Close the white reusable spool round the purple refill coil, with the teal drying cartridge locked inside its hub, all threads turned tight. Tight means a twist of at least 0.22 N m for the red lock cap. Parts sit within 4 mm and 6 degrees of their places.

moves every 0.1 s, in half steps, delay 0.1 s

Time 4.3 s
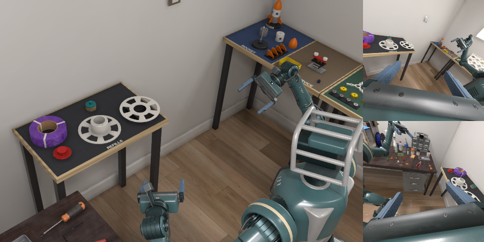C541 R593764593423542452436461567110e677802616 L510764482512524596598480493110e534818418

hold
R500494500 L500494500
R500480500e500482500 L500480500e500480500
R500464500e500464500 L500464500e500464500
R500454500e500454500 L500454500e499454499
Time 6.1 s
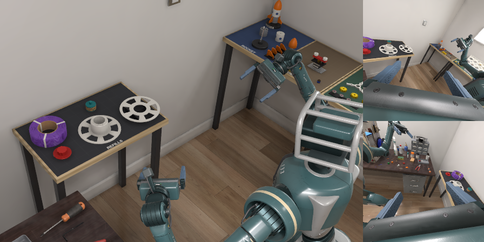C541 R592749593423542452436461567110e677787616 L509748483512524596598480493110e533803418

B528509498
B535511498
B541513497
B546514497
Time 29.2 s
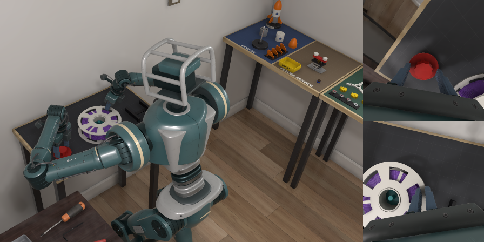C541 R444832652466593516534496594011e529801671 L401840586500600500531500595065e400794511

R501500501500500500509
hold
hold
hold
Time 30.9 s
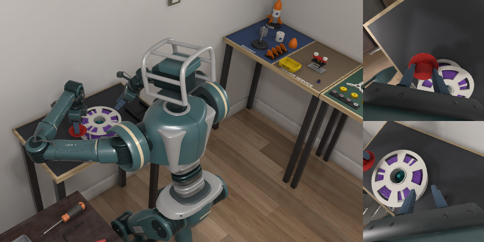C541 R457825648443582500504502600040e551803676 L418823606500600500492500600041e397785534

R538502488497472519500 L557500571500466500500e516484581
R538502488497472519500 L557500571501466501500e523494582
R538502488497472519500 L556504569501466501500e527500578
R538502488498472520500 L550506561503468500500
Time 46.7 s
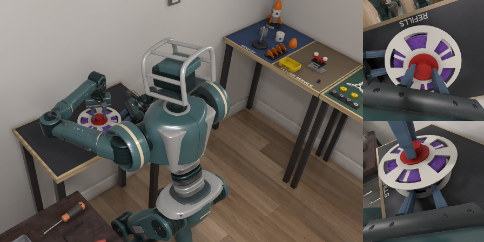C541 R456844638426561471463499593040e570815669 L436828629500600501403500475040e404780562

L501500499500504500516
hold
hold
hold
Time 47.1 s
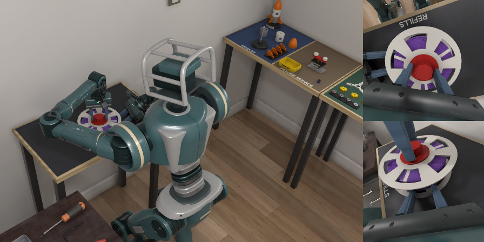C541 R456844638426561471463499593040e570815669 L436828629500600501403500476056e404780562

R504510501 L499496501500502500514
R519496506 L499474501
R533478514 L499452499500498500500
R536460519500504497500 L497442494503494500500
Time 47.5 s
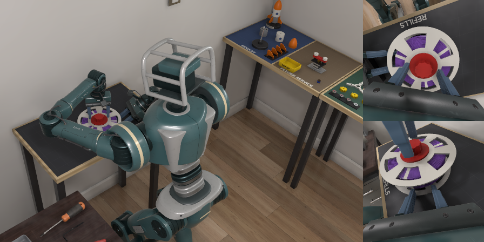C541 R459843639427561471463500593040e572815670 L436824629500600501403501477070e404779562

R538456521501510493500 L491444489506488500500
R537456525501518487500 L485448484510480501500
R536454529501524484500 L483454477514474502500
R536452529499526483500 L480456474517470502500
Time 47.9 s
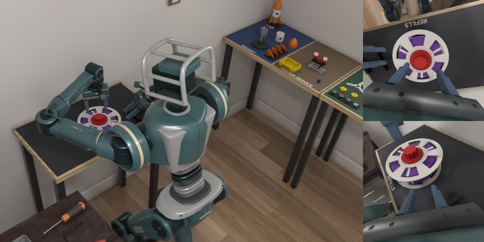C541 R467833645428566478472502596040e579808672 L434812626499600507406502466070e402773558

R536454529500528482500 L479456473516468501500
R537454531500528482500 L479458473516470501500
R537454531500528482500 L477458471516470501500
R536454529500526482500 L477456471514470502500
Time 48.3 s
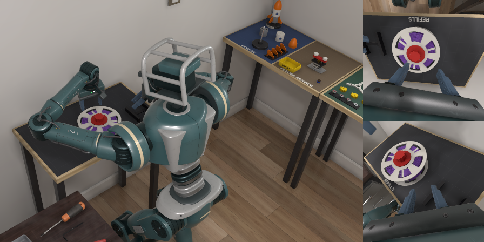C541 R475822651435575493494504600040e581801674 L429802620495598519416507445070e398770547

R533456527499524483500 L479458476514470502500
R522474517498516490500 L486476485510482501500
hold
hold
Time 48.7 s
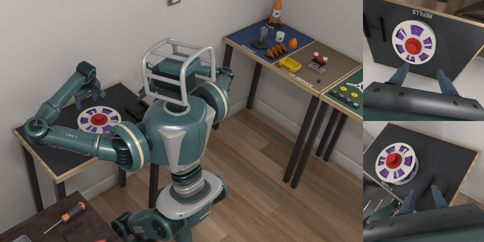C541 R481815656442581501509505599040e581795676 L426795615491596526427511433070e397767539

hold
R500500500
L500500500
hold
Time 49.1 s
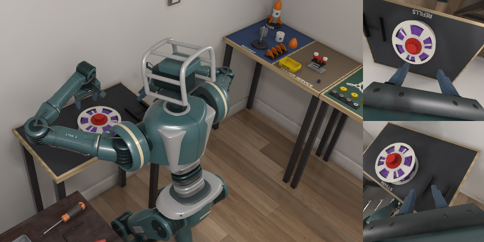C541 R481815656442581501509505600040e581795676 L426795616491596526427511433070e397767539

hold
hold
hold
hold
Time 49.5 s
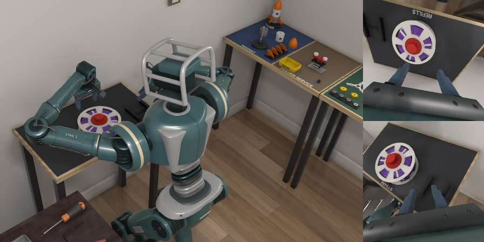C541 R481815656442581501509505600040e581795676 L426795616491596526427511433070e397767539

done
